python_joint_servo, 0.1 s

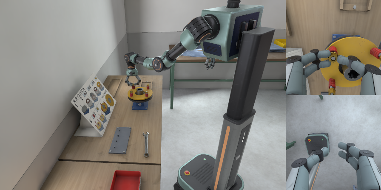R joints -8 28 121 29 -109 105, 362 -322 1040, 0 0 -100, 0 -100 0, 22, tips 0 -20 145, 12 19 146, -12 19 147. L joints 39 7 50 6 -90 42, 610 299 987, -1 -2 -100, -69 -72 2, 12, tips 0 16 130, 12 -14 131, -12 -12 130. Torso joints 931. Base. Camera -561 1053 1699, 70 -51 -50, -60 -80 -4
right.servo_j([-0.141, 0.482, 2.114, 0.511, -1.907, 1.826])
right.gripper.move(0.022)
right.move_thumb(0.000, -0.020, 0.145)
right.move_index(0.012, 0.019, 0.146)
right.move_middle(-0.012, 0.019, 0.147)
left.servo_j([0.687, 0.121, 0.880, 0.113, -1.577, 0.730])
left.gripper.move(0.012)
left.move_thumb(0.000, 0.016, 0.130)
left.move_index(0.012, -0.014, 0.131)
left.move_middle(-0.012, -0.012, 0.130)
torso.move(0.931)
base.move(0.000, 0.000, 0.000)

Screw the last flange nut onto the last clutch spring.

right.servo_j([-0.142, 0.484, 2.114, 0.514, -1.906, 1.827])
right.move_index(0.012, 0.018, 0.146)
left.servo_j([0.698, 0.119, 0.859, 0.111, -1.580, 0.223])
left.gripper.move(0.000)
left.move_thumb(0.000, 0.014, 0.128)
left.move_index(0.012, -0.010, 0.130)
left.move_middle(-0.012, -0.009, 0.129)
